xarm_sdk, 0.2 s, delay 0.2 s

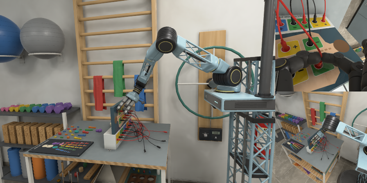R 780 -60 1045, 49 37 -79, -1 91 41, 0, tips 0 -12 156, 30 99 175, 0 9 158, -30 101 174. Camera 542 1211 1394, 10 -98 -15, -99 -10 -4
arm.set_servo_cartesian([780.0, -59.5, 1044.8, 152.3, 27.0, 167.2])
arm.set_gripper_position(0)
arm.move_thumb(0.0, -12.2, 155.7)
arm.move_index(30.3, 99.1, 175.0)
arm.move_middle(0.0, 8.8, 158.3)
arm.move_ring(-30.3, 100.7, 174.2)

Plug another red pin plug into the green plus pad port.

arm.set_servo_cartesian([779.2, -59.4, 1045.5, 152.4, 26.6, 167.7])
arm.move_thumb(0.0, 4.8, 145.1)
arm.move_index(30.3, 98.5, 175.3)
arm.move_middle(0.0, -20.0, 137.9)
arm.move_ring(-30.3, 100.0, 174.6)
